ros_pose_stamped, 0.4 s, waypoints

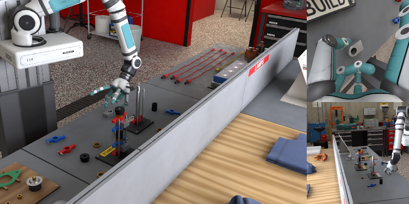R 296 272 867, 15 -64 -75, -87 -45 20, 112, tips 0 -39 147, 108 -35 132, 67 92 131, -23 32 147, 20 7 93. Camera 1576 -612 1670, -66 60 -44, 65 75 5
pose: {position: {x: 0.2961, y: 0.2722, z: 0.8667}, orientation: {x: 0.816, y: -0.459, z: 0.239, w: 0.258}}
gripper: {position: 0.1124}
thumb: {thumb_x: 0.0000, thumb_y: -0.0388, thumb_z: 0.1466}
index: {index_x: 0.1084, index_y: -0.0352, index_z: 0.1320}
middle: {middle_x: 0.0674, middle_y: 0.0925, middle_z: 0.1313}
ring: {ring_x: -0.0231, ring_y: 0.0318, ring_z: 0.1469}
little: {little_x: 0.0199, little_y: 0.0066, little_z: 0.0931}

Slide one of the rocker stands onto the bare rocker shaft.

pose: {position: {x: 0.2974, y: 0.2666, z: 0.8469}, orientation: {x: 0.819, y: -0.455, z: 0.236, w: 0.257}}
gripper: {position: 0.1129}
thumb: {thumb_x: 0.0000, thumb_y: -0.0386, thumb_z: 0.1466}
middle: {middle_x: 0.0673, middle_y: 0.0922, middle_z: 0.1315}
ring: {ring_x: -0.0232, ring_y: 0.0319, ring_z: 0.1469}
little: {little_x: 0.0199, little_y: 0.0066, little_z: 0.0928}
